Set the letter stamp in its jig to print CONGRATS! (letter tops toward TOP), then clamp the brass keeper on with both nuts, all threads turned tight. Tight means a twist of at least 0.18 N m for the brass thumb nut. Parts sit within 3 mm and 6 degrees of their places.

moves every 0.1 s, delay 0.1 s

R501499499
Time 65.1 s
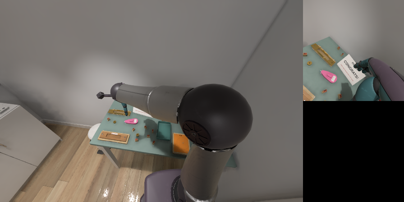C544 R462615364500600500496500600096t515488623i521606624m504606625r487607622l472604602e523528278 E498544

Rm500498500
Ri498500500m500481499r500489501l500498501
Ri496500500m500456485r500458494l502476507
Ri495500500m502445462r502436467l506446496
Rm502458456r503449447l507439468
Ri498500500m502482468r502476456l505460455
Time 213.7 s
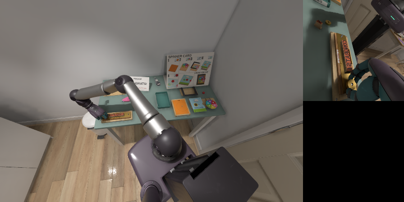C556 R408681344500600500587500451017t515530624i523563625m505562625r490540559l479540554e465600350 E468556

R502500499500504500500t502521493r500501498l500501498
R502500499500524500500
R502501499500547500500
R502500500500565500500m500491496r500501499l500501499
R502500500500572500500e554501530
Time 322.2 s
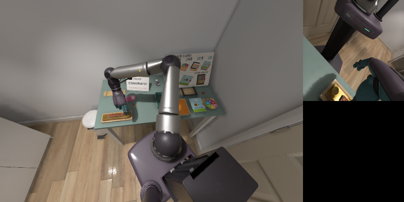C556 R453654349500600500536500407096t515488623i524606624m506606625r490541566l479539559e523579362 E468556

hold
hold
hold
hold
hold
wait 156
done
